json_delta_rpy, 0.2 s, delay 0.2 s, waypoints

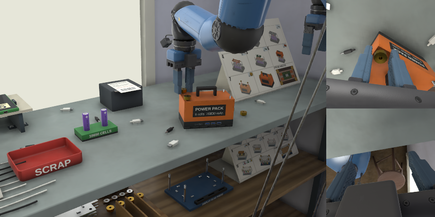R 351 -443 189, 0 0 -100, 0 -100 0, 94. L 479 60 105, 0 0 -100, -14 -99 0, 30. Base. Camera -272 706 417, 75 -56 -36, -60 -80 0

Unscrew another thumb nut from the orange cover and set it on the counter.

{"right": {"position": {"x": 0.1, "y": -0.2, "z": 0.0}}, "left": {"position": {"x": -0.2, "y": 0.2, "z": -0.5}, "rotation": {"roll": -0.1, "pitch": -0.1, "yaw": 0.8}, "grip": 0.11}, "base": {"forward": 0.2, "left": -0.2, "turn_left": 0.0}}
